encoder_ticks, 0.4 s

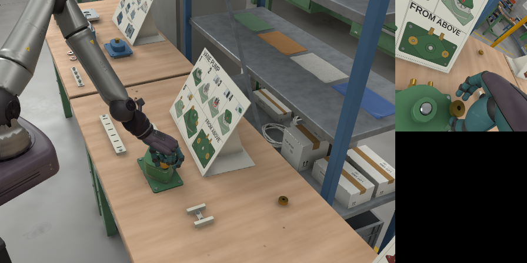R joints -26 63 -40 121 -6 -16 69, 456 -143 87, -1 -1 -100, 61 -79 0, 38, tips 15 20 124, 24 73 125, 6 73 125, -10 40 66, -22 39 60. Torso joints 806. Base. Camera -226 -866 927, 61 53 -59, 66 -75 1
1757,2760,1598,3424,1979,1870,2832,38,15,20,124,24,73,125,6,73,125,-10,40,66,-22,39,60,806,0,0,2048

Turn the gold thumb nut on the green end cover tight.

1944,2790,1557,3408,1484,1396,2567,38,15,21,124,24,73,125,6,73,125,-10,40,65,-21,39,60,806,0,0,2048
